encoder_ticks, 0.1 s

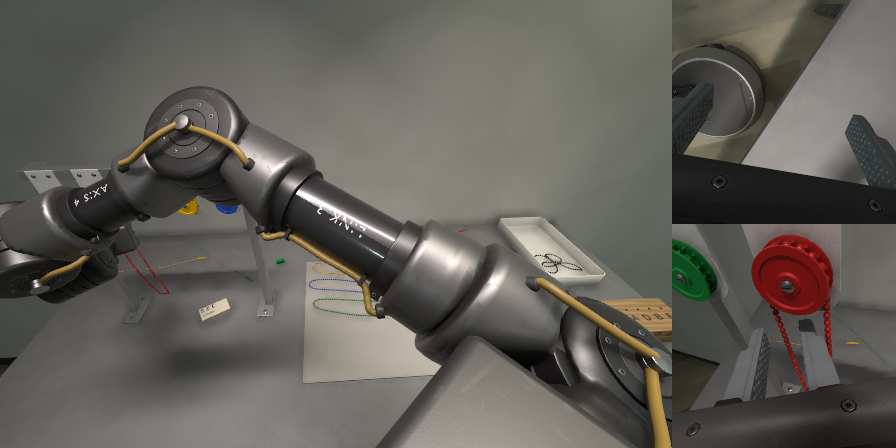R joints 110 -12 -122 72 -70 -40 9, 741 -12 295, 92 -18 -34, -19 -98 1, 26. L joints 135 46 -130 123 -70 22 -130, 440 340 255, 0 0 -100, 94 -34 0, 110. Torso joints 729. Base. Camera 116 -58 640, 60 -53 -60, -67 -75 0
3295,1908,655,2870,1253,1588,2149,26,3579,2571,573,3445,1254,2299,569,110,729,0,0,2048

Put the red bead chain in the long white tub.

3294,1911,655,2868,1261,1585,2141,26,3580,2571,573,3445,1253,2300,568,110,729,0,0,2048
